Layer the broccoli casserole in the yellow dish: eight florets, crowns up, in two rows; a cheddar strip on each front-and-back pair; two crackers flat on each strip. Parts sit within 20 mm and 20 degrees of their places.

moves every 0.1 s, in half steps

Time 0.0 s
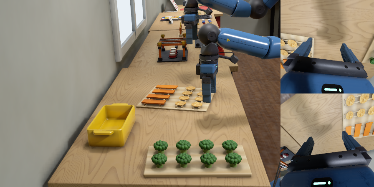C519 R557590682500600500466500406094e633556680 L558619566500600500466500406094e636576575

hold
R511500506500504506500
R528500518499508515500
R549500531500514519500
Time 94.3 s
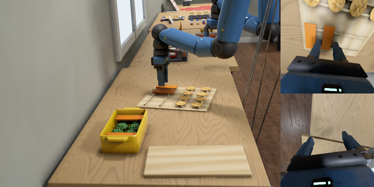C519 R592604727493599510406496466094e642578664 L518628642500600500467500406041e576576587

L503534499
L503538499
L500532500
L500522500
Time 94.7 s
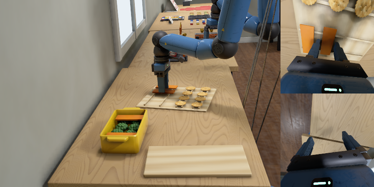C519 R592604727493599510406496466094e642578664 L518636642500600500467500406046e577576587

L500512500
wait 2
L500500500
hold
L500500500500500500497
L500500500500500500496
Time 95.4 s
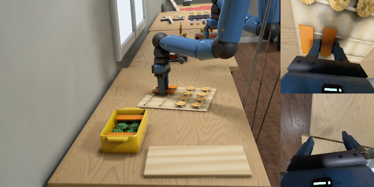C519 R592604727493599510406496466094e642578664 L518637642500600500467500406046e577576587

hold
hold
hold
L501498498500500500497
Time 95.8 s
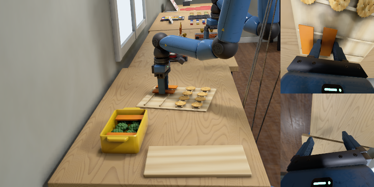C519 R592604727493599510406496466094e642578664 L518637642500600500467500406039e577576587

hold
L500500500500500500497
hold
hold
L500496500
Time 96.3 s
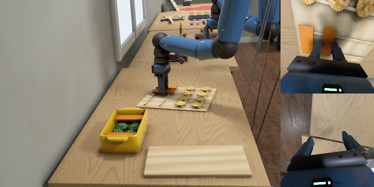C519 R592604727493599510406496466094e642578664 L518637642500600500467500406037e577576587

L501480498
L498460493
L489448471500498500500
L480446447500496500500
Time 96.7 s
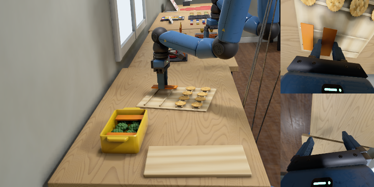C519 R592604727493599510406496466094e642578664 L517629639500600500467500406037e577577586

L472456425500496500500
L465470408500496500500
L464482399498494499500
L462490399498494499500
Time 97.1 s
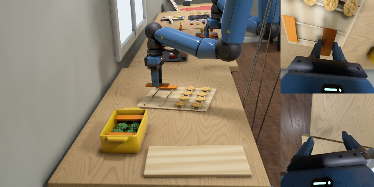C519 R592604727493599510406496466094e642578664 L510622620500600500471501404037e578577581

L462494399500496500500
L462498399499496502500
L462500399497494501500
L462500399498494499500
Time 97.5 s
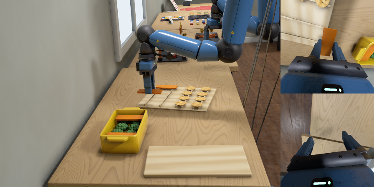C519 R592604727493599510406496466094e642578664 L502621598500600501474501403037e578578577

L460500398498494499500
L460502398497494501500
L460500398499496502500
L460500398500496500500
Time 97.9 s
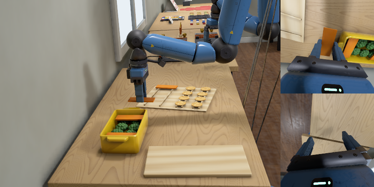C519 R592604727493599510406496466094e642578664 L494621575500600501478501402037e572577573

L460500398498494499500
L462500399497494501500
L463500403497494501500
L466500413
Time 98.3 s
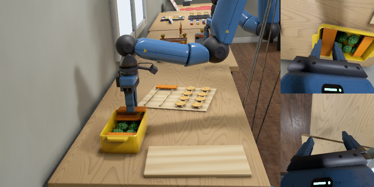C519 R592604727493599510406496466094e642578664 L485621553500600500483500402037e563574567

L473498434500496500500
L482498458
L492500480
hold
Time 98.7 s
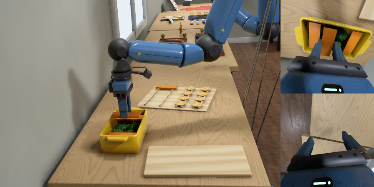C519 R592604727493599510406496466094e642578664 L481621543501600501484501401037e557571563

L500498500
hold
L500502500
L502520501
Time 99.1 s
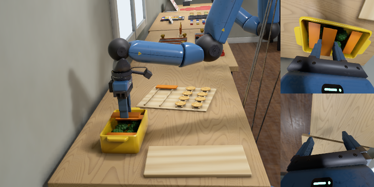C519 R592604727493599510406496466094e642578664 L481621543500600500484500401037e557571563

L501538503
L501532503
L500516500
hold
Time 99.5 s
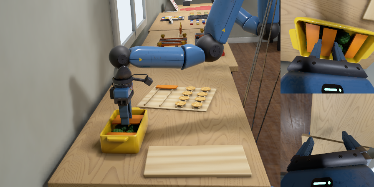C519 R592604727493599510406496466094e642578664 L481628543501600500484500401037e558572564

L500500500
hold
hold
L500500500500500500505
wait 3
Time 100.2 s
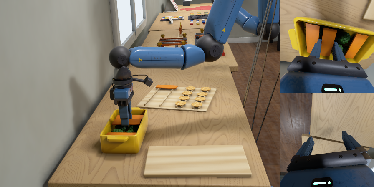C519 R592604727493599510406496466094e642578664 L481628543500600500484500401043e558572564

hold
hold
L500488500
L500472500
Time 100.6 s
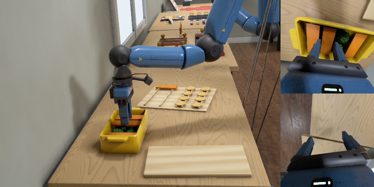C519 R592604727493599510406496466094e642578664 L481626543500600500484500401042e558572564

L503464509
L511470525
L520480549500502500500
L527488572500504500500
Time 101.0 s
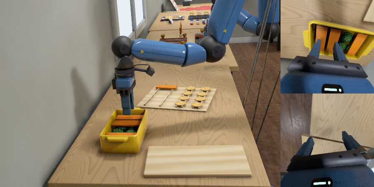C519 R592604727493599510406496466094e642578664 L484620551500600500483500401042e560573566

L532494589500504500500
L535498596500504500500
L535500598500506500500
L535502598
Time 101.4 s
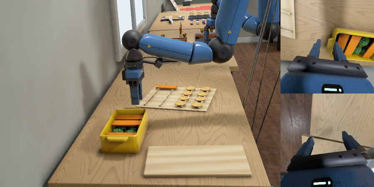C519 R592604727493599510406496466094e642578664 L492620572500600499479499402042e569576572

L535502596501504498500
L535502596501504498500
L535504598502504501500
L535508598502506501500
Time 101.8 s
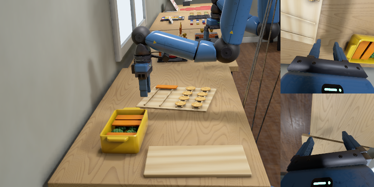C519 R592604727493599510406496466094e642578664 L500621594500600499477499403042e575577576

L535510598
L535512598502504501500
L535512596503504499500
L534512595501504498500
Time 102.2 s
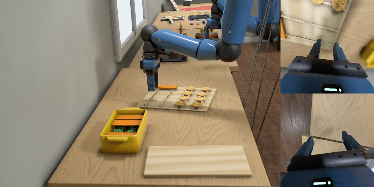C519 R592604727493599510406496466094e642578664 L507623615500600500473500404042e578577579

L533514597500506500500
L535514598502506501500
L535512598503504499500
L533510597503504499500
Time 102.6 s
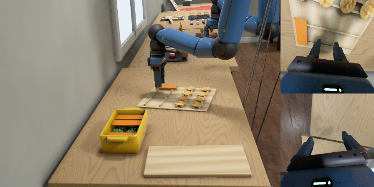C519 R592604727493599510406496466094e642578664 L515626637500600500470500405042e576577585

L532508595502504501500
L532506589500504500500
L526502574
L516500552503502499500
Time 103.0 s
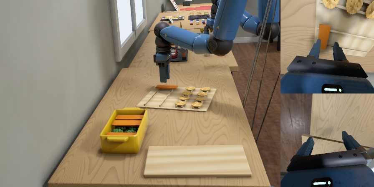C519 R592604727493599510406496466094e642578664 L522628655500600499467499405042e574574594

L510500528
hold
L500498500500502500500
hold
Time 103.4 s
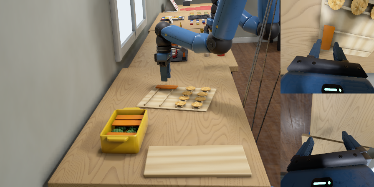C519 R592604727493599510406496466094e642578664 L522627657500600500466500406042e573574596

L500500500
L502510501500500500503
L502528501
L502536501
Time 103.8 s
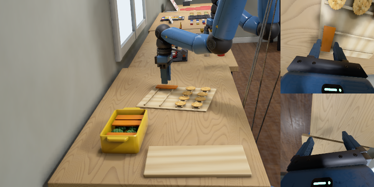C519 R592604727493599510406496466094e642578664 L523632657500600500466500406042e573574596

L500532500
L500526500
L500518500
L500508500
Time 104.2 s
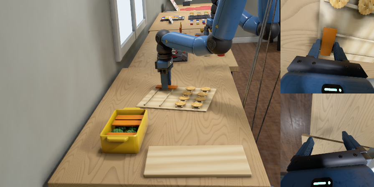C519 R592604727493599510406496466094e642578664 L523637657500600500466500406045e573574596

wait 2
L501500498500500500497
hold
L500500500
hold
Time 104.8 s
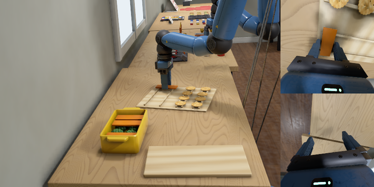C519 R592604727493599510406496466094e642578664 L523637657500600500466500406045e573574596

hold
L500500500500500500497
hold
L500498500500500500497
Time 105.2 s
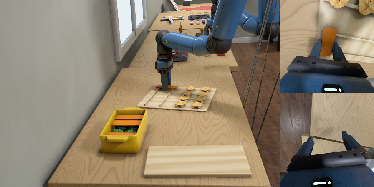C519 R592604727493599510406496466094e642578664 L523637657500600500466500406038e573574596

hold
hold
L501490498
L501470498
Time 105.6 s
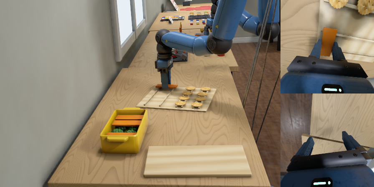C519 R592604727493599510406496466094e642578664 L523635657500600500466500406037e573574596

L496454486
L487448464500498500500
L480452441500496500500
L473462422
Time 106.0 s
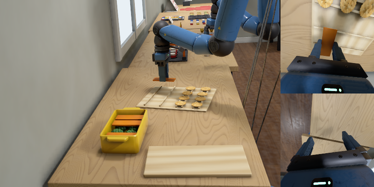C519 R592604727493599510406496466094e642578664 L519624648500600500468500405037e574575592

L470476408500496500500
L467486403
L467492403498496499500
L466496405498496499500
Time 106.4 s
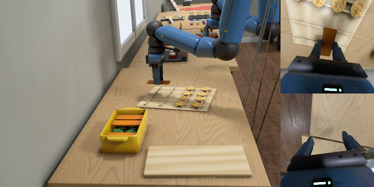C519 R592604727493599510406496466094e642578664 L512621626501600500471501404037e577577583

L466498405499496502500
L467500403499496502500
L465500402498496499500
L466500400498496499500
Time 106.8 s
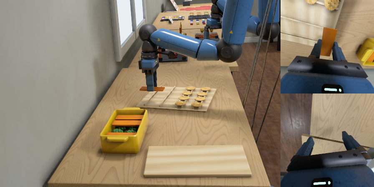C519 R592604727493599510406496466094e642578664 L504621605501600501473501404037e578578578

L465500402497496501500
L466500405497496501500
L466500405500496500500
L465500402500496500500
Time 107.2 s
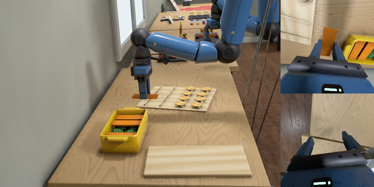C519 R592604727493599510406496466094e642578664 L497621583501600501476501403037e576577575

L465500402497496501500
L465500402497496501500
L465500402500494500500
L465500402
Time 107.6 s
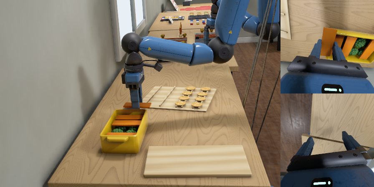C519 R592604727493599510406496466094e642578664 L491621564500600501479501402037e569576571

L465500404497496501500
L465498404497496501500
L468498407498496499500
L470500412498496499500
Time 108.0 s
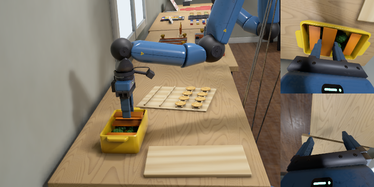C519 R592604727493599510406496466094e642578664 L482621540501600500483500401037e559572564

L475500429499496502500
L483498450
L490498472
L497498489
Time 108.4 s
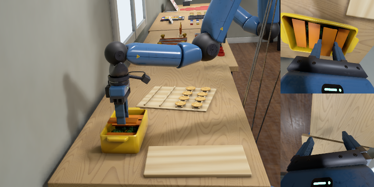C519 R592604727493599510406496466094e642578664 L479621530500600500484500401037e554569558

hold
hold
hold
hold
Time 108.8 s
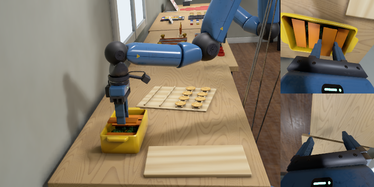C519 R592604727493599510406496466094e642578664 L479621530500600500484500401037e554569558

L499520502
L499538502
L499532502
L500516500
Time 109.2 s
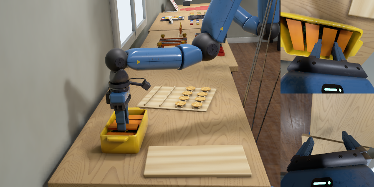C519 R592604727493599510406496466094e642578664 L479627531500600500484500401037e554569559

L500506500
hold
hold
L502500501500500500505
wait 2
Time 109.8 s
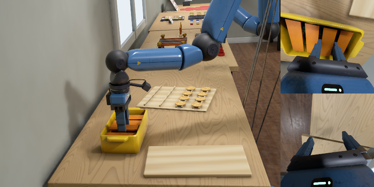C519 R592604727493599510406496466094e642578664 L479628531500600500484500401037e554569559

L500498500
hold
hold
L500496500
L500480500
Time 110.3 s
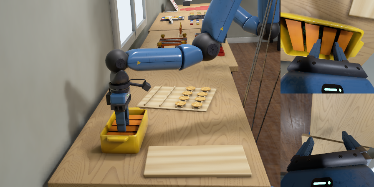C519 R592604727493599510406496466094e642578664 L479628531500600500484500401042e554569559

L501464503
L510464514500502500500
L524472529500504500500
L542484550501508498500
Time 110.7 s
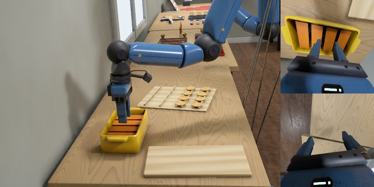C519 R592604727493599510406496466094e642578664 L481621534500600500483500402042e557571560

L555492569501512498500
L564496580500514500500
L566498585500514500500
L568500586500514500500
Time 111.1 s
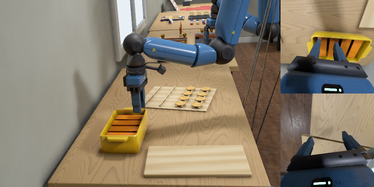C519 R592604727493599510406496466094e642578664 L495619551500600500473500404042e571576568

L567502583500514500500
L567502583501514498500
L567504583503514499500
L567510583503514499500
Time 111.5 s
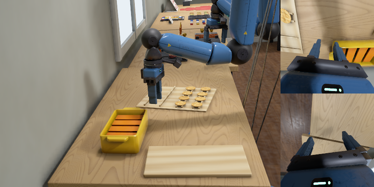C519 R592604727493599510406496466094e642578664 L510620570500600500463500407042e588579573

L565518583501514498500
L565524583500512500500
L564528580502512501500
L561526577503512499500
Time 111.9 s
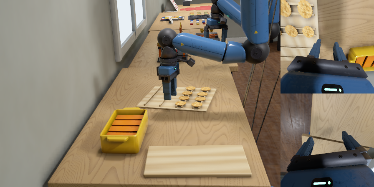C519 R592604727493599510406496466094e642578664 L525624588500600499454499411042e602578571

L554520571503512499500
L541514554502510501500
L528508537500506500500
L515502520
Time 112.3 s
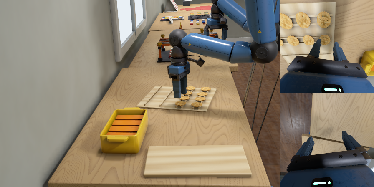C519 R592604727493599510406496466094e642578664 L534627600500600499447499415042e606577566

hold
hold
hold
hold
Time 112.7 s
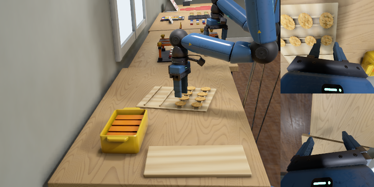C519 R592604727493599510406496466094e642578664 L535627600500600500447500415042e606577566

L500500500502500501510
hold
hold
hold
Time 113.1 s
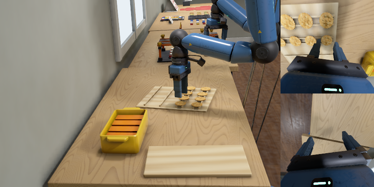C519 R592604727493599510406496466094e642578664 L535627600500600500447500415046e606577566

hold
hold
L500502500
L499518502
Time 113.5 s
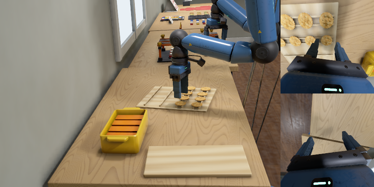C519 R592604727493599510406496466094e642578664 L535628601500600500447500415052e606577566

L501534503
L502536501
L503530499
L500522500
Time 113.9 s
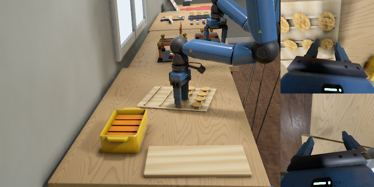C519 R592604727493599510406496466094e642578664 L535636601500600500447500415052e607577566

L500514500
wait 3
L500500500500500500497
L500500500500500500496
hold
hold
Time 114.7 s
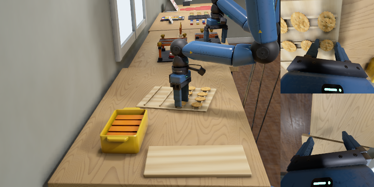C519 R592604727493599510406496466094e642578664 L535637601500600500447500415052e607577565

hold
hold
L500498500500500500497
hold
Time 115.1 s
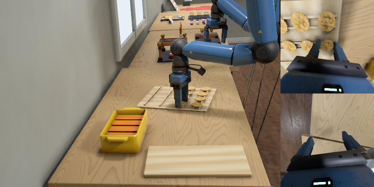C519 R592604727493599510406496466094e642578664 L535637601500600500447500415045e607577565

L500500500500500500497
hold
L500498500
L500492500
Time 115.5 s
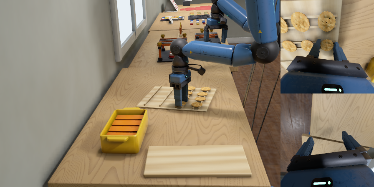C519 R592604727493599510406496466094e642578664 L535637601500600500447500415043e607577566

L500480500
L500468500
L500470500
hold
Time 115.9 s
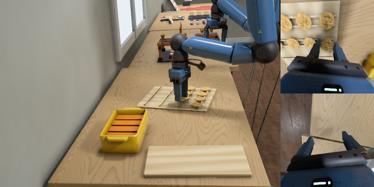C519 R592604727493599510406496466094e642578664 L535631601500600500447500415043e607577566

hold
hold
L498496499
L494480494
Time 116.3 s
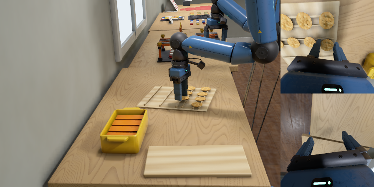C519 R592604727493599510406496466094e642578664 L535630601500600500447500415043e606577566

L484466486500502500500
L461462470500508500500
L440466453498510499500
L425476441498512499500
